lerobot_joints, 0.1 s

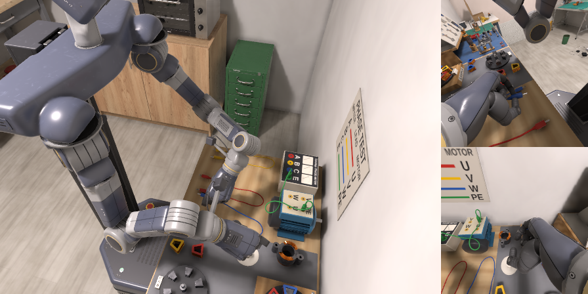R joints 36 22 -20 114 31 -88 30, 507 -221 1009, 20 54 -82, 94 -34 0, 9, tips 17 30 106, 18 64 108, 6 44 74, -10 41 66, -21 39 60. L joints 10 39 -57 80 74 -89 -35, 339 -72 888, -40 3 -92, 9 100 -1, 1, tips 18 -36 106, 19 -57 108, 6 -45 62, -10 -43 56, -22 -41 51. Torso joints 612. Base. Camera 498 -592 1743, -14 66 -74, 97 23 1
{"right_j1.pos": 36.2, "right_j2.pos": 22.2, "right_j3.pos": -20.1, "right_j4.pos": 113.6, "right_j5.pos": 30.9, "right_j6.pos": -88.1, "right_j7.pos": 29.9, "right_grip.pos": 9, "right_thumb_x.pos": 17.0, "right_thumb_y.pos": 30.0, "right_thumb_z.pos": 106.4, "right_index_x.pos": 17.6, "right_index_y.pos": 64.1, "right_index_z.pos": 107.6, "right_middle_x.pos": 6.5, "right_middle_y.pos": 43.7, "right_middle_z.pos": 73.9, "right_ring_x.pos": -9.7, "right_ring_y.pos": 40.5, "right_ring_z.pos": 65.9, "right_little_x.pos": -21.4, "right_little_y.pos": 39.1, "right_little_z.pos": 59.6, "left_j1.pos": 9.8, "left_j2.pos": 39.1, "left_j3.pos": -56.7, "left_j4.pos": 80.4, "left_j5.pos": 74.0, "left_j6.pos": -88.7, "left_j7.pos": -35.2, "left_grip.pos": 1, "left_thumb_x.pos": 17.7, "left_thumb_y.pos": -35.7, "left_thumb_z.pos": 106.0, "left_index_x.pos": 18.9, "left_index_y.pos": -57.3, "left_index_z.pos": 107.7, "left_middle_x.pos": 6.3, "left_middle_y.pos": -45.3, "left_middle_z.pos": 62.4, "left_ring_x.pos": -10.3, "left_ring_y.pos": -42.8, "left_ring_z.pos": 55.9, "left_little_x.pos": -21.8, "left_little_y.pos": -41.4, "left_little_z.pos": 51.0, "t1.pos": 611.7, "forward.pos": 0.0, "left.pos": 0.0, "turn_left.pos": 0.0}

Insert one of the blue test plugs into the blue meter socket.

{"right_j1.pos": 36.2, "right_j2.pos": 22.1, "right_j3.pos": -20.1, "right_j4.pos": 113.6, "right_j5.pos": 30.9, "right_j6.pos": -88.0, "right_j7.pos": 29.9, "right_grip.pos": 9, "right_thumb_x.pos": 16.9, "right_thumb_y.pos": 29.9, "right_thumb_z.pos": 106.4, "right_index_x.pos": 17.5, "right_index_y.pos": 63.8, "right_index_z.pos": 107.6, "right_middle_x.pos": 6.5, "right_middle_y.pos": 43.6, "right_middle_z.pos": 73.2, "right_ring_x.pos": -9.7, "right_ring_y.pos": 40.5, "right_ring_z.pos": 65.4, "right_little_x.pos": -21.0, "right_little_y.pos": 39.2, "right_little_z.pos": 58.9, "left_j1.pos": 12.6, "left_j2.pos": 44.5, "left_j3.pos": -56.9, "left_j4.pos": 86.3, "left_j5.pos": 73.0, "left_j6.pos": -89.1, "left_j7.pos": -41.1, "left_grip.pos": 0, "left_thumb_x.pos": 18.6, "left_thumb_y.pos": -44.2, "left_thumb_z.pos": 101.7, "left_index_x.pos": 20.4, "left_index_y.pos": -48.4, "left_index_z.pos": 102.5, "left_middle_x.pos": 6.3, "left_middle_y.pos": -45.3, "left_middle_z.pos": 62.3, "left_ring_x.pos": -10.6, "left_ring_y.pos": -43.1, "left_ring_z.pos": 55.6, "left_little_x.pos": -21.3, "left_little_y.pos": -40.7, "left_little_z.pos": 51.7, "t1.pos": 611.9, "forward.pos": 0.0, "left.pos": 0.1, "turn_left.pos": 0.0}
